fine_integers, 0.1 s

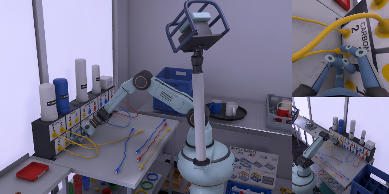R 673 228 47, 48 69 -55, 88 -38 28, 18, tips 0 28 101, 12 1 145, -11 1 145. Base. Camera -283 1545 889, 33 -88 -33, -93 -36 2
67310,22833,4734,-20085,-15437,-13086,1846,0,2807,10146,1229,110,14514,-1119,146,14491,0,0,0

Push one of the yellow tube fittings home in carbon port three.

67888,22811,4367,-20453,-15080,-13125,340,0,2798,10153,-691,-189,13530,732,-111,13552,9,0,-1
